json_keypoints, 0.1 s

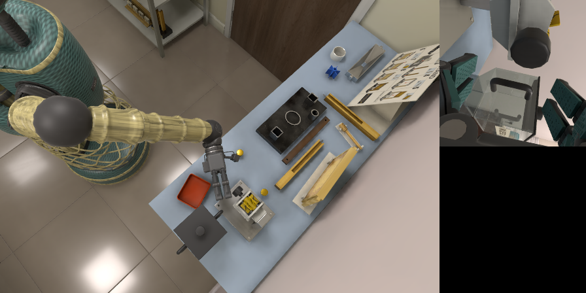R 787 -451 143, 29 -94 -15, -6 -18 98, 97. Base. Camera 734 -607 1091, 2 33 -94, 100 8 5
{"arm": {"points": [751.7, -337.8, 161.8, 790.5, -440.7, 86.2, 783.3, -461.5, 200.7]}, "base": [0.0, 0.0, 0.000]}

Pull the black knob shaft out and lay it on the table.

{"arm": {"points": [763.6, -327.9, 179.8, 800.8, -421.1, 91.9, 786.5, -457.5, 201.8]}, "base": [0.3, 0.0, 0.000]}
